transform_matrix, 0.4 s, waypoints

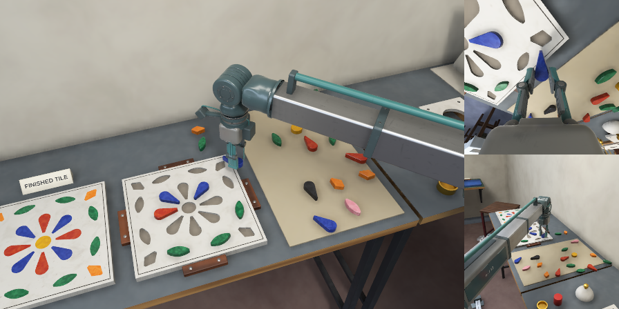R 708 466 68, 0 0 -100, 59 -81 1, 26. Base. Camera 69 776 780, 65 -30 -70, -46 -89 -4
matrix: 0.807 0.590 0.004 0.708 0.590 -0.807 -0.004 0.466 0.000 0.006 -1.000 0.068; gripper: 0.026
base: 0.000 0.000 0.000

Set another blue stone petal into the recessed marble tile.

matrix: 0.788 0.616 0.000 0.629 0.616 -0.788 0.002 0.558 0.002 -0.002 -1.000 0.061; gripper: 0.017
base: 0.000 -0.001 0.000
